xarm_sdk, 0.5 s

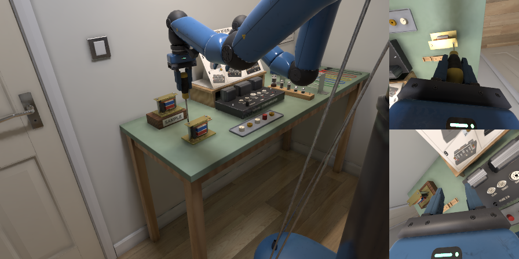R 449 -476 236, 45 -32 -83, -84 -45 -28, 50. L 530 -173 242, 0 0 -100, 78 63 0, 30. Base. Camera 211 691 538, 28 -84 -47, -96 -28 -7
right.set_servo_cartesian([448.8, -476.1, 236.1, -161.1, -28.5, -71.0])
right.set_gripper_position(455)
left.set_servo_cartesian([530.2, -173.4, 241.7, 180.0, -0.2, 129.0])
left.set_gripper_position(272)
base.move(0.0, 0.0, 0.0)

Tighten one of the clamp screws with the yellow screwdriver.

right.set_servo_cartesian([448.6, -476.1, 236.1, -161.2, -28.5, -71.0])
left.set_servo_cartesian([527.8, -171.6, 241.7, 180.1, 0.1, 191.2])
left.set_gripper_position(0)
base.move(0.1, 0.2, 0.0)
